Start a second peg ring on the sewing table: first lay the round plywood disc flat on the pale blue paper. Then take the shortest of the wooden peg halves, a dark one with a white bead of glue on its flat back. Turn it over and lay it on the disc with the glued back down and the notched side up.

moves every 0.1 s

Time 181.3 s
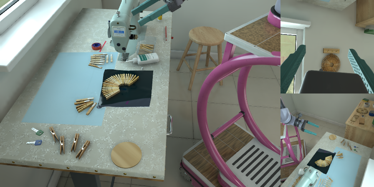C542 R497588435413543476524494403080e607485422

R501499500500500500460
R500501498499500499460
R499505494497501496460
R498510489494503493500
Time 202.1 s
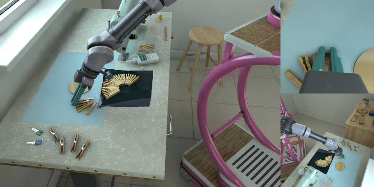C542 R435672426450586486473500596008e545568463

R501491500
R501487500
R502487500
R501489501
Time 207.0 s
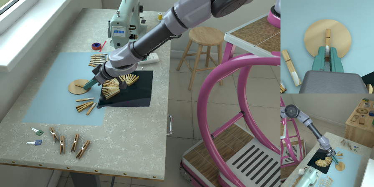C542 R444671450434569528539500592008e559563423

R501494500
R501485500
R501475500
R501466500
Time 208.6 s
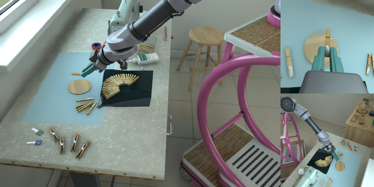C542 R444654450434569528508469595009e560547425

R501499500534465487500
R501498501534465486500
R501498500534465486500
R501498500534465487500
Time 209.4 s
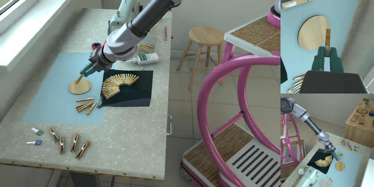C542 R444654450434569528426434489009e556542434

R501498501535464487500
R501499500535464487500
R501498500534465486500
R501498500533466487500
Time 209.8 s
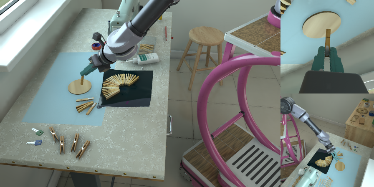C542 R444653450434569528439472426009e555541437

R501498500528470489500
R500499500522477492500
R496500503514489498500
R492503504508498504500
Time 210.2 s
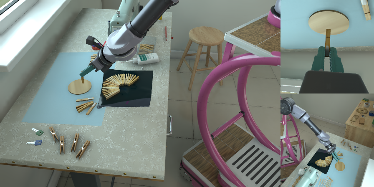C542 R442654451432567530459500409009e555542438

R486506507506503510500
R481508509506505514500
R479508509507506516500
R481508508507505515500
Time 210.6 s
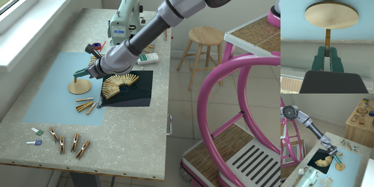C542 R434658455424550541453501412009e555559431

R490507504504504511500
R499505500502502506500
R505503497500501500500
R508502497498500495500
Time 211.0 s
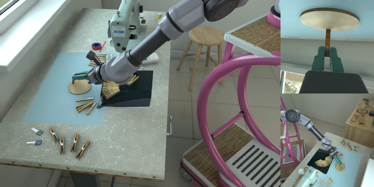C542 R433661455422545544451500413009e556569429

R511503496495500490500
R512505495492500486509
R512505495491500483500
R512506495491500482500
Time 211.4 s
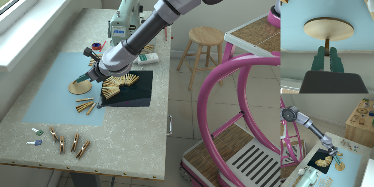C542 R438663452433564538451501413009e553559436

R511507495490500482500
R509508495490500483500
R508508496490500483500
R508509496490500483500
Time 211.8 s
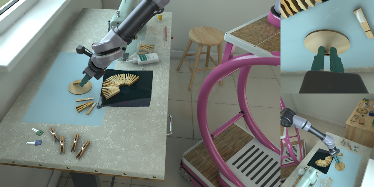C542 R441667450452583528450500413009e547556454

R506509498491499483500
R505509498492499484500
R504506499494500488500
R503504499496500492500
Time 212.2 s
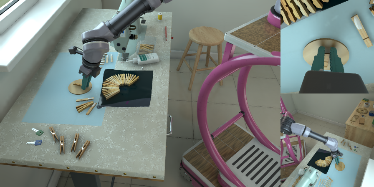C542 R443671449470594517450500413009e545567464

R502501499498499496500
hold
hold
R501498501
R501498501500500501515
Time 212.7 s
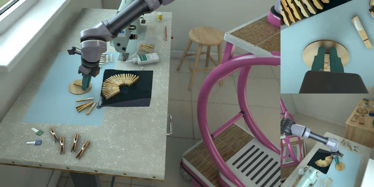C542 R443671449472595516451500413009e545570464

hold
hold
hold
R501497500
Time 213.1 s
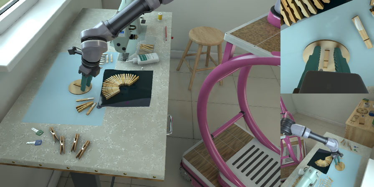C542 R443672449472595516451500413024e545569464

R501492500
R502485499501500501540
R505475497502500503540
R510468495503500506526
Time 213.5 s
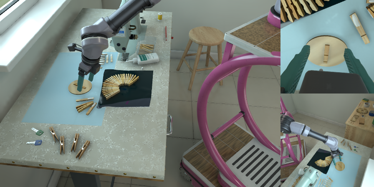C542 R444666449470594517451500413064e545561464

R512465494504500508500
R512467494504500507500
R510474495503500505500
R507482498502500504500
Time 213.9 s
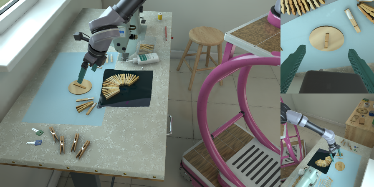C542 R448653447461589522451500413080e548541460

R504491499
hold
hold
hold
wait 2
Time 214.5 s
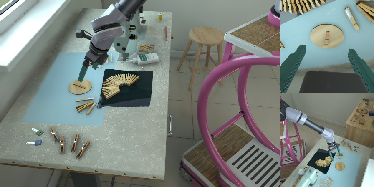C542 R449651446459588523451500413080e549539459

R501498499
hold
hold
hold
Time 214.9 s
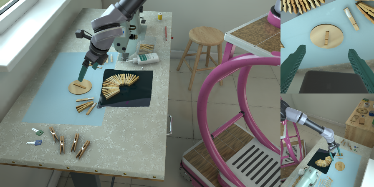C542 R449651446459588523451500413080e549539459

hold
hold
hold
hold
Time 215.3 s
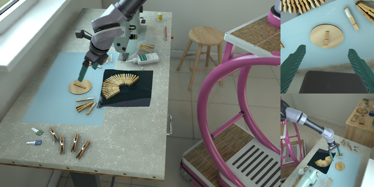C542 R449651446459588523451500413080e549539459

hold
hold
hold
hold
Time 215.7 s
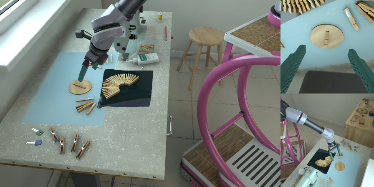C542 R449651446459588523451500413080e549539459

done
